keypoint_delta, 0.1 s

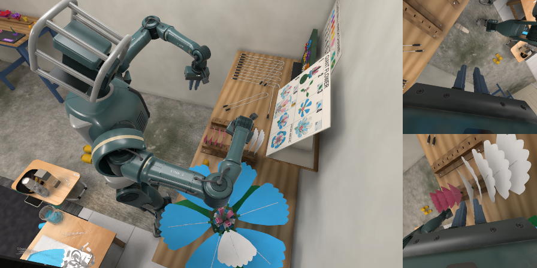R 137 869 610, -1 93 36, 85 20 -49, 17. L -67 779 867, -24 97 8, -96 -22 -19, 17. Base. Camera 1877, -3 81 59, 100 3 0

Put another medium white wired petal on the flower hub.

R501502501 B500500500
